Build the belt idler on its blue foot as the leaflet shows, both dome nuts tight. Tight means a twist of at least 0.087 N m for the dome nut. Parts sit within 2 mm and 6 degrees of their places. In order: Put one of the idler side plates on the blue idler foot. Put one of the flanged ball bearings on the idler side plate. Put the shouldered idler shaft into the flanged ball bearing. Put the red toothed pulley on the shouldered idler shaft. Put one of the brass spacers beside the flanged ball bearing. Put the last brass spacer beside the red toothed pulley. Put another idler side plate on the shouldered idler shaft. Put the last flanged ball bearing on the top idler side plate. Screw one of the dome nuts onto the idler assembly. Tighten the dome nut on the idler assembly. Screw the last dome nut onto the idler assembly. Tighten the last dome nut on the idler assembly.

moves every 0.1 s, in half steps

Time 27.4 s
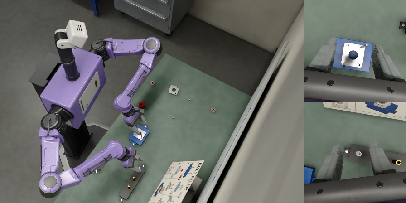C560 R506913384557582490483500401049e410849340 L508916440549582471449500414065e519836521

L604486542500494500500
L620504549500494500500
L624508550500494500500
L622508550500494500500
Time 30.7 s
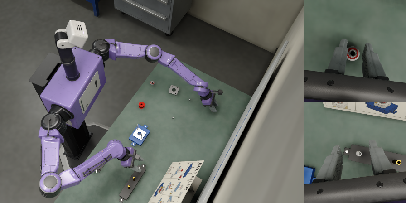C560 R506913384557582490483500401049e410849340 L620936485554582481467500406030e520863530

hold
hold
hold
hold
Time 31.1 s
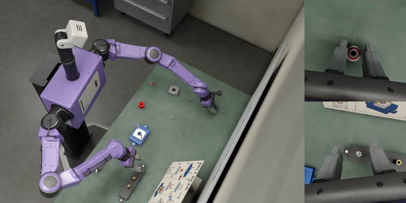C560 R506913384557582490483500401049e410849340 L620939485554582481467500406030e520864529

L500500500500500500470
hold
L500500500
hold
hold
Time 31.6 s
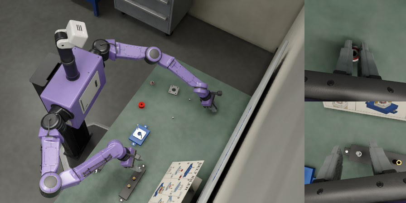C560 R506913384557582490483500401049e410849340 L620939485554582481467500406015e520864529

hold
L492468497500502500500
L479438492500504500500
L450422480500512500500
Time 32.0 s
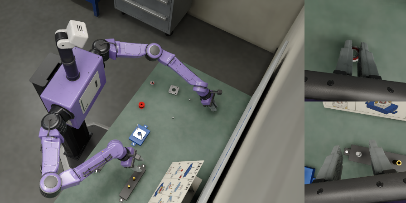C560 R506913384557582490483500401049e410849340 L619933484554582480466500406015e520860533

L414436466500518500500
L387456453500524500500
L374470448501528501500
L372478445500528503500
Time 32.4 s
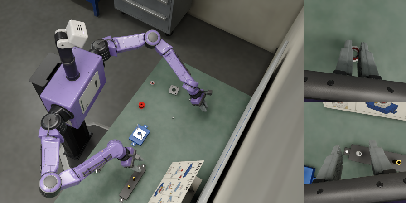C560 R506913384557582490483500401049e410849340 L599925476551582473452501412015e518849546

L373480447500528503500
L372482445499528501500
L371482448500528500500
L370480447501528501500
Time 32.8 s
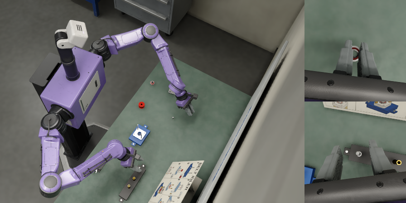C560 R506913384557582490483500401049e410849340 L577921467546581465439500421015e515845554

L372480445501528501500e490488519
L372480445500530503500e492492515
L372482445499530501500
L371480448499528501500
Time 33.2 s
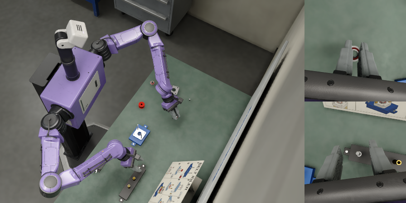C560 R506913384557582490483500401049e410849340 L555918458539582457426500433015e513843557

L370480447500528500500
L371480448500528500500
L370480447500528500500
L371482448501528501500
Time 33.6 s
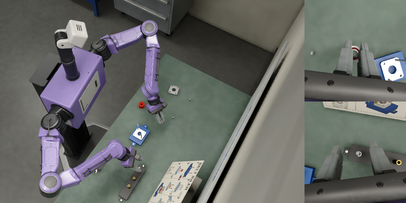C560 R506913384557582490483500401049e410849340 L532914449531582451416500446015e514840555

L371480448501528501500
L373482450500528500500
L377486451499526501500
L406516463499520501500
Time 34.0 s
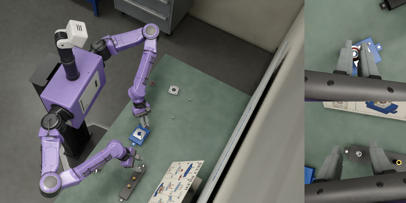C560 R506913384557582490483500401049e410849340 L509912440523582447408500461015e516837546

L442548477499514501500
L475572490
L492578497
L499574501
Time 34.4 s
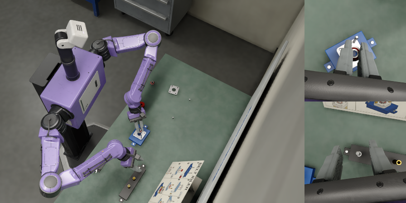C560 R506913384557582490483500401049e410849340 L504924438520582446406500465015e519843540

L499564501
L499542501
hold
hold
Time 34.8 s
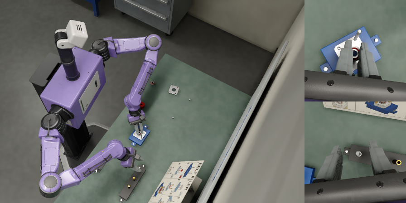C560 R506913384557582490483500401049e410849340 L504931438520582446406500465015e520849538

L501500501
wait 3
L500506500
L500512500
L500518500
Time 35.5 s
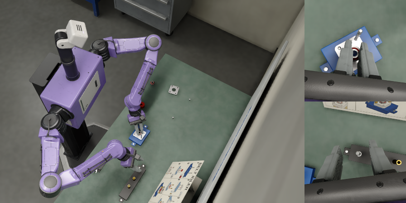C560 R506913384557582490483500401049e410849340 L504932438520582446406500465015e520849538

L500518500
hold
hold
hold
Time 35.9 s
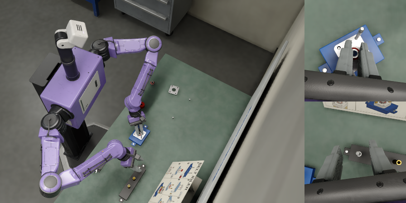C560 R506913384557582490483500401049e410849340 L504934438520582446406500465015e520851538

L500502500500500500510
L500502500500500500506
R500504500500500500479 L500496500
R503518500 L499476501
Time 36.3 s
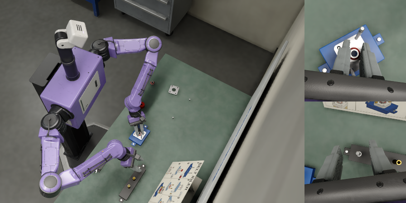C560 R506913384557582490483500401049e410849340 L504934438520582446406500465021e520851538

R506536500500500500477 L499450501
R506548500 L500428500
R501550499 L504420502
R501544499 L513418515501496501500
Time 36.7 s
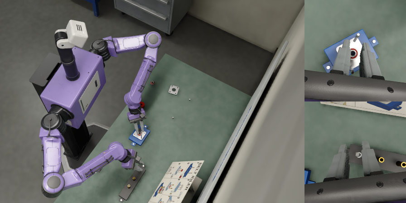C560 R507920384557582490483500401026e412851340 L505923438520582446406500465021e519844540

R500538500 L526426533503490500505e481460551
R500524500 L549448561503480500500
R499512501500498500474 L569474584504472502508
L582492599503466503500
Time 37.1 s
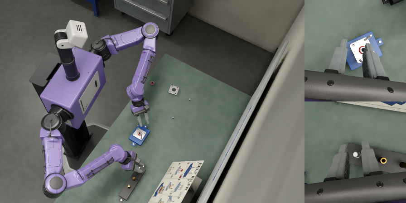C560 R507925384557582490483500401012e413853340 L512913447525582449410500455030e515839552

L583496603503464503504
L583498603504464502500
L583498603504464502503
L584496604504466502500
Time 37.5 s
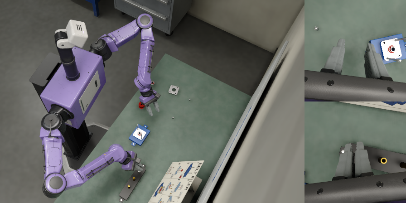C560 R507925384557582491484500401008e413853340 L526912465534584457422499437037e506840568

L582498601504466502503
L572502591504470502500
L555504571503476500500
L534504545503486500500
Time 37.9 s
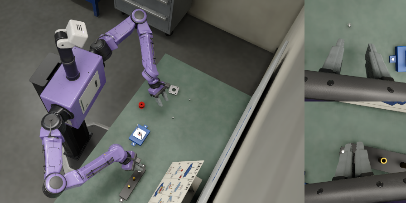C560 R507925384557582490484500401008e413853340 L539912481540585465435499424040e497844579

hold
L504502504
hold
hold
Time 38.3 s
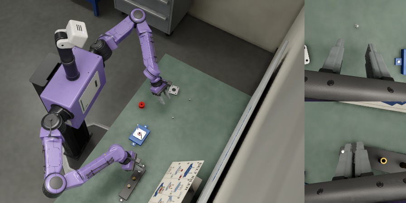C560 R507925384557582490484500401008e413853340 L541913483541585467437500423040e496844580

R500474503
R499446508
R499426538500494500500
R497428572500488500500
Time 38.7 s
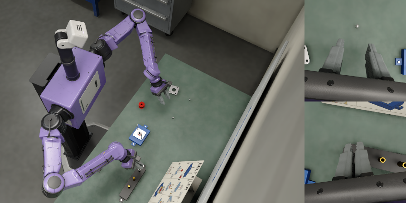C560 R507918386557582491484500401008e412850340 L541913483541585467437500423040e496844580

R498436603500482500500
R498444616500480500500e563478517
R498452622501478501500e574478523
R498452625501478501500e580476530
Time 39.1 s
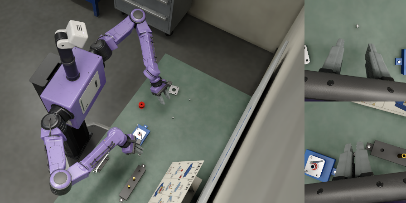C560 R506907405557582497496500400008e423846343 L541913484541585467437500423040e496845580

R496452626500478500500e586472536
R495454624500478500500
R496454626500476500500
R497466620500478500500
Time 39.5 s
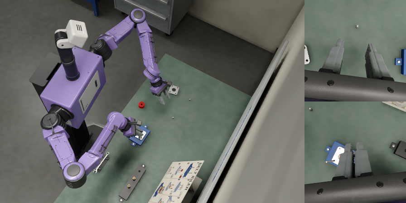C560 R506900424557582504507500400008e438841350 L541913483541585467437500423040e497844580

R497504596500482500500
R497548566501488499500
R498576531
R499582511
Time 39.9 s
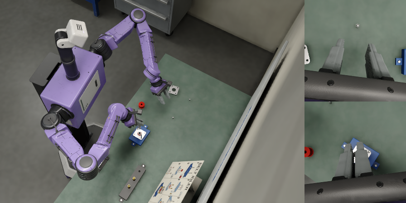C560 R506904441556582510518500402008e449842358 L541913484541585467437500423040e497844580

R499574499
R499564499
R497542500
hold
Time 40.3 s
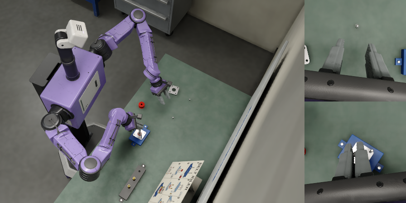C560 R506915441557582510518500402008e451848358 L541913483541585467437500423040e496844580

hold
hold
R500504497
R500508494
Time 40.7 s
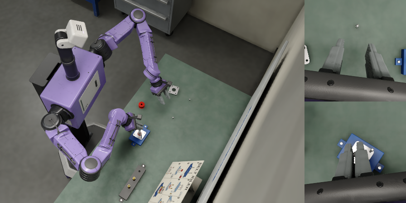C560 R506917441557582510518500402008e451848358 L541913483541585467437500423040e496844580

R500514494
R500514497
hold
hold
